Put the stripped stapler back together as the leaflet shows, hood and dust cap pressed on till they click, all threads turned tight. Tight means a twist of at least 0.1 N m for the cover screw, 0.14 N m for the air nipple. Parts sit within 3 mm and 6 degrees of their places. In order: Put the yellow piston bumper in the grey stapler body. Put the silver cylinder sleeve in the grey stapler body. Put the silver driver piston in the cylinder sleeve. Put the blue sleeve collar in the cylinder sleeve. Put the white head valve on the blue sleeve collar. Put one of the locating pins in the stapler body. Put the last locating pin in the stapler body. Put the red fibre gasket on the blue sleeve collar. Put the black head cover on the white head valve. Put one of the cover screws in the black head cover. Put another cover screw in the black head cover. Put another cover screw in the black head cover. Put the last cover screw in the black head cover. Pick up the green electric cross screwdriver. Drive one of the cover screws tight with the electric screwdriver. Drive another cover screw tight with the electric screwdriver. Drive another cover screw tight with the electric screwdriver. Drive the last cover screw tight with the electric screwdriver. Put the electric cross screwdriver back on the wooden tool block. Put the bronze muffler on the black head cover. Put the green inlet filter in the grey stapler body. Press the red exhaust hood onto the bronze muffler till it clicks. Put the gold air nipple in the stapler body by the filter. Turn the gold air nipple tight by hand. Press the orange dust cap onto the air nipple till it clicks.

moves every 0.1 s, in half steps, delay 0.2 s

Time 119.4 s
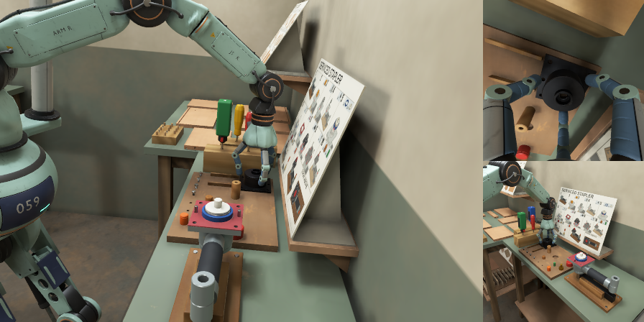C522 R525602490500600500597501475076t500454647i540523646m460523646e453494468

Rt500505500i496498500m504498500
Rt500505500i496498500m504498500
Rt500499500i496498500m501500500
Rt500504499i495497499m505497499
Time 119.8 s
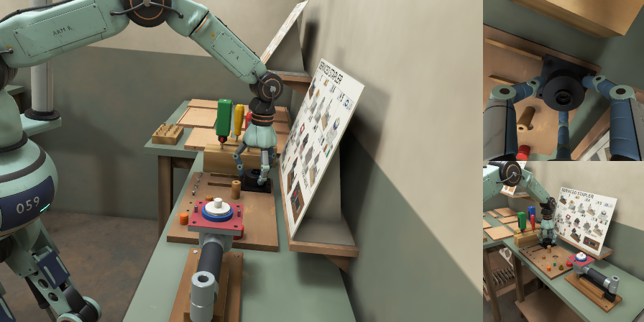C522 R525602490499600500597501475064t500460647i535520647m465520646e453494468

Rt500510497i488493497m512493497
Rt500517496i481489494m519488494
Rt500517495i481489493m520488493
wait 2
R500490500i481489494
R500476497
R496448484
R492426469
